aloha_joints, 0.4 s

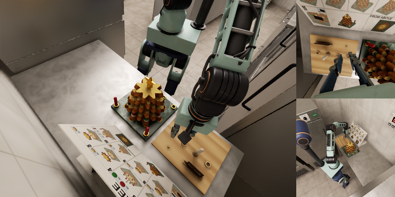R joints -41 47 -26 82 23 56 5, 557 236 133, 0 1 -100, 6 -100 -1, 26. Torso joints 432. Base. Camera 781 153 608, -55 -14 -82, -40 91 11
[-0.710, 0.816, -0.457, 1.434, 0.404, 0.984, 0.090, 0.19, 0.432, 0.000, 0.000, 0.000]

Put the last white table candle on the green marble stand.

[-0.807, 0.902, -0.450, 1.269, 0.407, 1.058, 0.304, 0.19, 0.432, 0.000, 0.000, 0.000]
